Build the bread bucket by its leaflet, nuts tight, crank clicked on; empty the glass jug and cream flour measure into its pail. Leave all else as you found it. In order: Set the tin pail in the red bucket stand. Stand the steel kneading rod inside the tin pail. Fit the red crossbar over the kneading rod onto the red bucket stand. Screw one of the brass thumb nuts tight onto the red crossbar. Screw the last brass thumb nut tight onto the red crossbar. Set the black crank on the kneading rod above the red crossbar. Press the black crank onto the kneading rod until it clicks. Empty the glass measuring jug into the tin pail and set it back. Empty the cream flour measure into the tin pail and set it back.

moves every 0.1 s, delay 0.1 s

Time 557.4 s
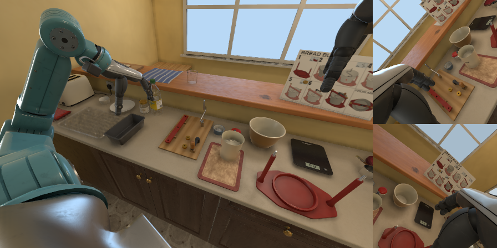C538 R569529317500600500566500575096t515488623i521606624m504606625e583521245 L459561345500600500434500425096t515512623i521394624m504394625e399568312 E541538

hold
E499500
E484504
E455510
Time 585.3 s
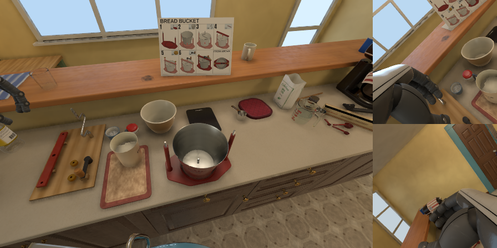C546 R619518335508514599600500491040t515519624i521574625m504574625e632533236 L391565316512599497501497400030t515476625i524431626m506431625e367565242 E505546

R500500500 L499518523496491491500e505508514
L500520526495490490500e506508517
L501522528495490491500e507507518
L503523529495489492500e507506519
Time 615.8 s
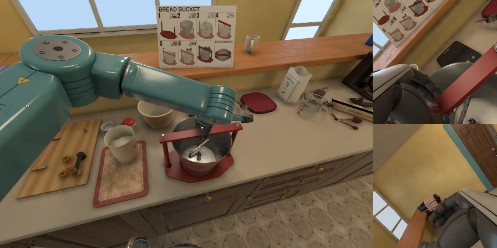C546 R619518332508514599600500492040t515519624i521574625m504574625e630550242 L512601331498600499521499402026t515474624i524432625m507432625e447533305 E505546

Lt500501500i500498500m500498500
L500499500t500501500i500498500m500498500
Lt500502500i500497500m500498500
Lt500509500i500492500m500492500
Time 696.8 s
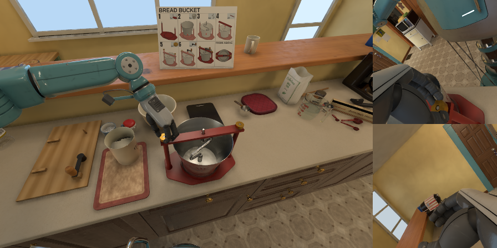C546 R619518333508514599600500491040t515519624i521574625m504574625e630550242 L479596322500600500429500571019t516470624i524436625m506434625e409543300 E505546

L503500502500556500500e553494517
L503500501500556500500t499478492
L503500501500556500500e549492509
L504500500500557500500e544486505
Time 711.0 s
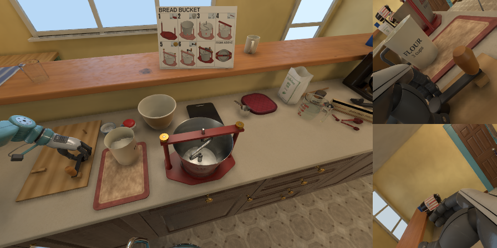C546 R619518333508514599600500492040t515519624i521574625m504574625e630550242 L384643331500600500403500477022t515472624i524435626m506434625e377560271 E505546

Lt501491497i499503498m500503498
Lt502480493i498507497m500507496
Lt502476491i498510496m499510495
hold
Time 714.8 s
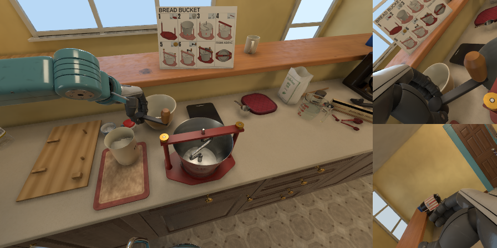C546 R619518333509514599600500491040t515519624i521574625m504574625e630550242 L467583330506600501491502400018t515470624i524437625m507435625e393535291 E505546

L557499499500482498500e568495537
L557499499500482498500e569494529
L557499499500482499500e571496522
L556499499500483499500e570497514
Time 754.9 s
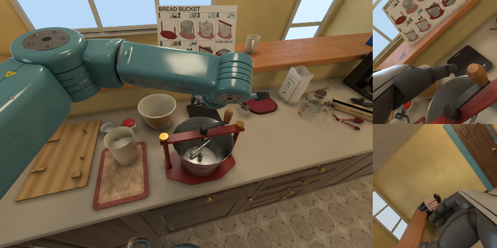C546 R619517332508514599600500492040t515519624i521574625m504574625e630550242 L513584329500600500532500405066t569459615i523382619m506374621e448530304 E505546

Lt448552509
Lt472526498
Lt489512497
Lt495504498
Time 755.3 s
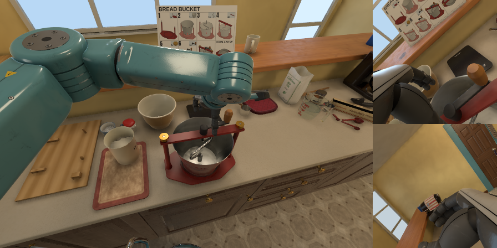C546 R619517332508514599600500492040t515519624i521574625m504574625e630550242 L513584329500600500532500405096t519510624i524394624m506393625e448530304 E505546

L499501500t497495501i500509502m500505500
L499503500t498489501i500515501m500510500
L500506500t499484501i500516501m500512500
L500507500501500500500t500487500i500512500m500512500
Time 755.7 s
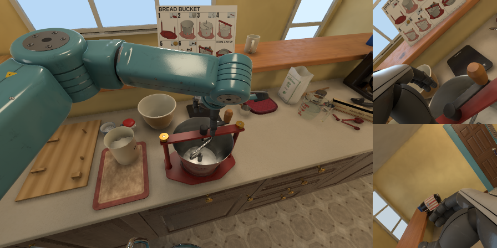C546 R619517332508514599600500492040t515519624i521574625m504574625e630550242 L513585329500600500532500405087t515505624i524405625m506400625e448530305 E505546

L500507500t500489500i500512500m500512500
L500507500t500488500i500513500m500512500
L500507500t500486500i500512500m500512500e501501500
L500507500i500505500m500512500e501501500
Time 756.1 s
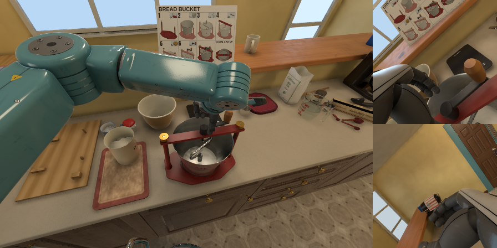C546 R619517332508514599600500492040t515519624i521574625m504574625e630550242 L513588329500600500532500405053t515487625i524422625m506416625e448532305 E505546

L500506500t500497500i500503500m501505500e502502500
L500507500t500498500m501505500e502502500
L500507500t500500499m500501500e502502500
L500509499t500501500e502504500
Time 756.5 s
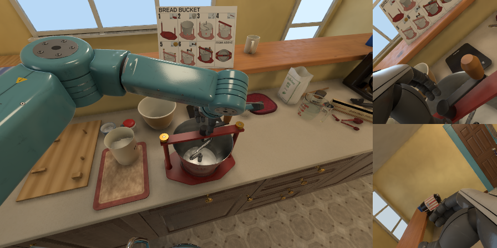C546 R619518333508514599600500492040t515519624i521574625m504574625e630550242 L513592329500600501532500405043t515482624i524425625m507423625e448534305 E505546

Re500500500 L500510500t500499500i500501500m500501500e501507501
L500511500t500493499i500504499m500504499
L500510500t500499500i501500500m501500500
L500504500i500499500m500501500
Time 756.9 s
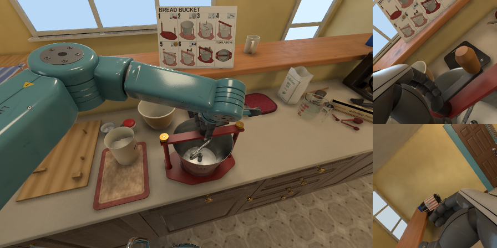C546 R619518332508514599600500492040t515519624i521574625m504574625e630550242 L513596329500600501532500405037t516478624i524427625m506426625e449536305 E505546

Lt500502501i500498501
hold
Lt500497500i500504500m500503500
Lt500491500i500509500m500509500
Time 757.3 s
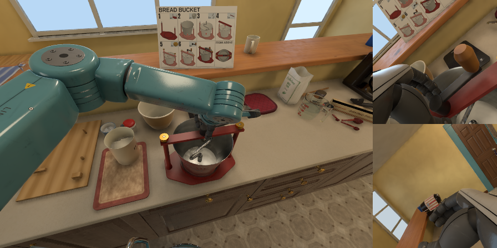C546 R619518333508514599600500492040t515519624i521574625m504574625e630550242 L513596329500600501532500405039t515480625i524426626m506426625e449536305 E505546

Lt500487500i500513500m500511500
L500500500i500511500m500511500
Lt500497499i500503499m500501499
Lt501492497i499504498m500501499
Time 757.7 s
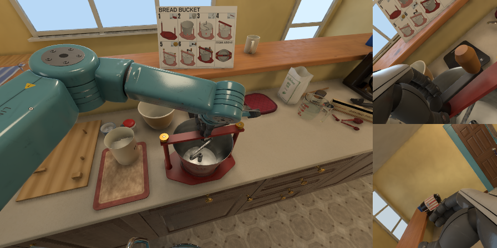C546 R619518333508514599600500492040t515519624i521574625m504574625e630550242 L513596329500600501532500405021t515472625i524435626m507436625e449536305 E505546

Lt501488496i499505498m500502498
Lt501490497i499505498
Li499507499m500505499
Li499507498
hold
Lt501491498
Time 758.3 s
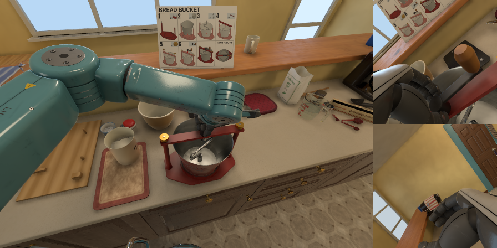C546 R619518332508514599600500492040t515519624i521574625m504574625e630550242 L513596329500600501532500405020t515471624i524435625m507436625e449536305 E505546

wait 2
L500499500
L500497500
L500495500
L500493500t502488497
Lt502487496i499507498m499504498
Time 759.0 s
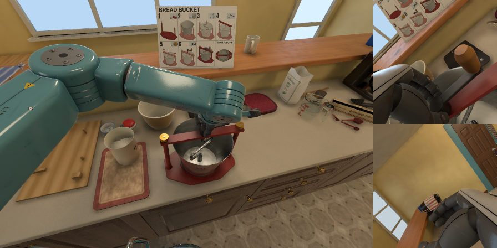C546 R619518332508514599600500492040t515519624i521574625m504574625e630550242 L513596329500600500532500405020t515471624i524436625m507436625e448536305 E505546

Lt502485496m499505498
L500497500i498508498
Lt502485496i498509498m500506498
hold
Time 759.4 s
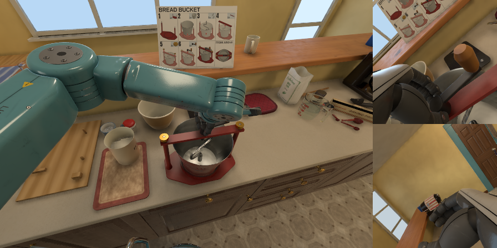C546 R619518332508514599600500492040t515519624i521574625m504574625e630550242 L513595329500600500532500405019t515470624i524435625m506436625e448535305 E505546

hold
L500501500
L500503500
L500504500
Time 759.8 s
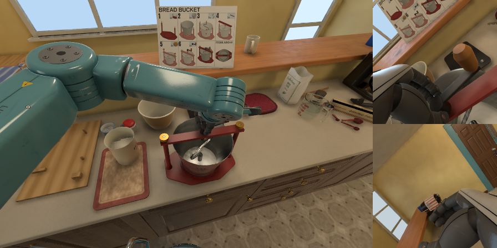C546 R619518332508514599600500492040t515519624i521574625m504574625e630550242 L513595329500600501532500405019t516470624i524435626m506437625e448535305 E505546

L500503500
L501502500
hold
hold
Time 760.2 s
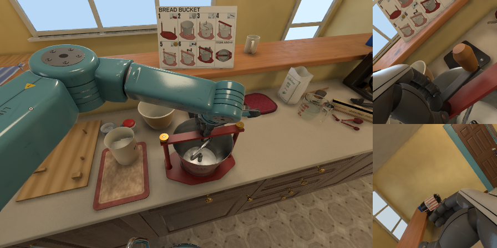C546 R619518332508514599600500492040t515519624i521574625m504574625e630550242 L513596329500600501532500405019t515470624i524435626m506437625e449537305 E505546

hold
L500500499t501493498i500505499m500503499
Lt501500500i500501500m500501500
Lt500501500i500499500m500499500
Lt500501500i499498500m500498500
Lt500502500i500497500m500497500
Lt500502500i500497500m500497500
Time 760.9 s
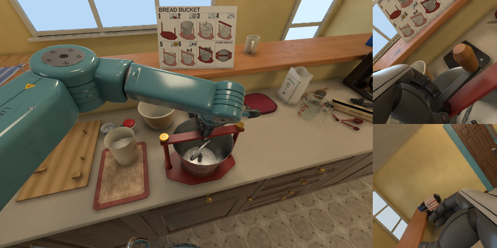C546 R619518333508514599600500492040t515519624i521574625m504574625e630550242 L513596329500600501532500405023t516472624i524434626m506435625e448537305 E505546

Lt500508500i500492500m500491500
hold
Li500495499m500494500
Li500499499
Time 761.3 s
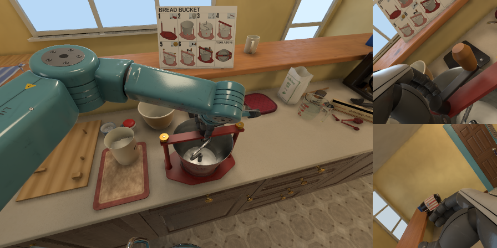C546 R619518332508514599600500492040t515519624i521574625m504574625e630550242 L513596329500600501532500405036t515478624i524427626m506428625e448537305 E505546

hold
hold
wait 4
L500489500
L500477500
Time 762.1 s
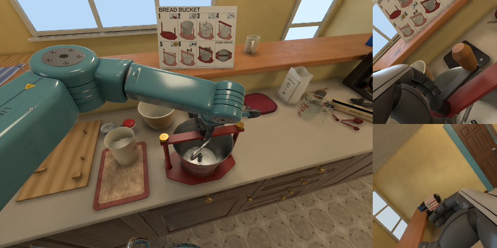C546 R619518332508514599600500492040t515519624i521574625m504574625e630550242 L513596329500600501532500405039t515480624i524426625m506426625e448537305 E505546

L500464500
L500457501t500503500i500497500m500497500e499473496
L496454501501499500500t500505500i500495500m500495500e497470495
L489455502503497498500e489465493
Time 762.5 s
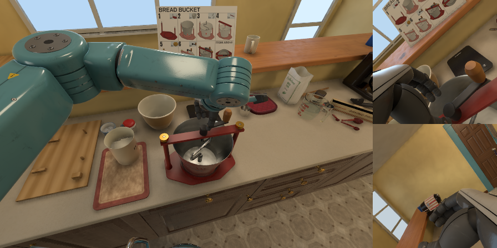C546 R619518333508514599600500492040t515519624i521574625m504574625e630550242 L513583329500600501532500405040t515481624i524425625m506425625e448529304 E505546

L471461504508493494500e469470494
L453467507513489490500e450473492
L441472509516487487500t500501500e439475487
L439473509517486486500
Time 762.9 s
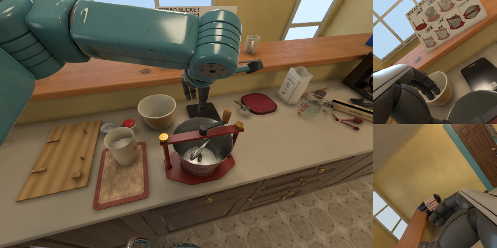C546 R619518333508514599600500492040t515519624i521574625m504574625e630550242 L499565332510598515543510410049t515485624i524421625m506421625e429514300 E505546

L439473509517486487500
L440473509517486487500
L440474509517485487500e443502475
L440474511517485487500
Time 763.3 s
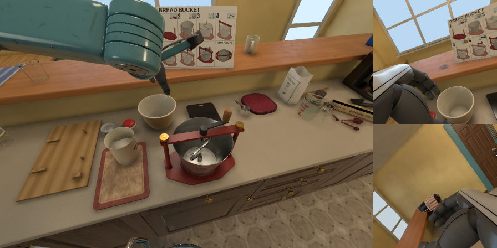C546 R619518333508514599600500492040t515519624i521574625m504574625e630550242 L477555336522589539560519422050t515485624i524421625m506421625e409513294 E505546

L442474517517486487500
L444474523517486487500
L443475523517486487500
L441475518518485486500
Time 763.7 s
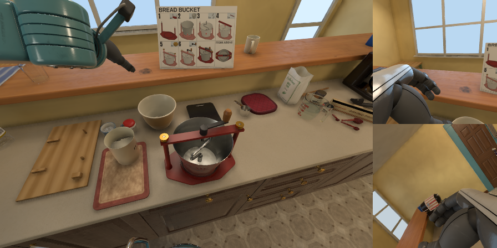C546 R619518332508514599600500492040t515519624i521574625m504574625e630550242 L453543344528571564578522442050t515486624i524421625m506421625e389518283 E505546

L439475512518485486500
L438475506518486487500
L440475501518486487500e475515466
L442475497517486487500e480513468
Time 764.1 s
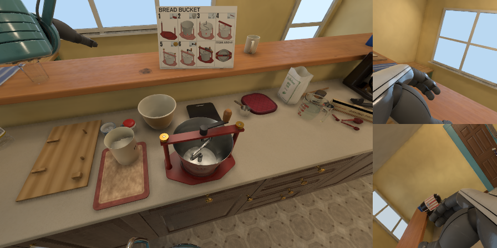C546 R619518332508514599600500492040t515519624i521574625m504574625e630550242 L428531350524547585592516465050t515486624i524421625m506421625e376527270 E505546

L446476499516486487500e485511474
L451479503515487488500
L463484505512490491500
L475489505508494494500
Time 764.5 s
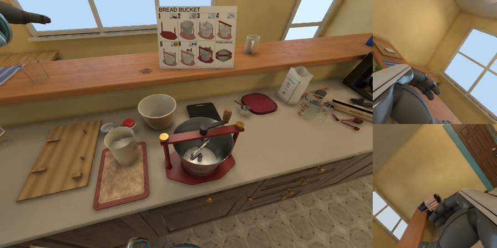C546 R619517332508514599600500492040t515519624i521574625m504574625e630550242 L402519351512520597599503488050t515486624i524421625m506421625e368532258 E505546

L488494503504497497500
L496498501
hold
hold
